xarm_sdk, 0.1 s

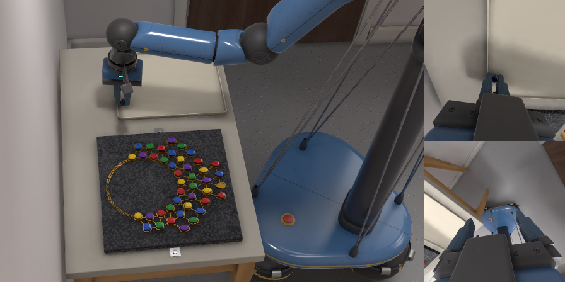R 532 11 141, 0 0 -100, 0 -100 0, 94. L 547 412 24, 0 0 -100, -89 -45 0, 13. Base. Camera -69 1438 1387, 21 -58 -79, -90 -44 9
right.set_servo_cartesian([531.6, 11.1, 141.1, 180.0, 0.0, 0.0])
right.set_gripper_position(850)
left.set_servo_cartesian([546.8, 411.9, 23.9, -179.8, 0.0, -63.3])
left.set_gripper_position(119)
base.move(0.0, 0.0, 0.0)

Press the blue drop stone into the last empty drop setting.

right.set_servo_cartesian([531.7, 11.1, 141.1, 180.0, 0.0, 0.0])
left.set_servo_cartesian([546.3, 412.1, 26.0, -180.0, -0.1, -63.3])
left.set_gripper_position(1)
base.move(0.1, 0.2, 0.0)
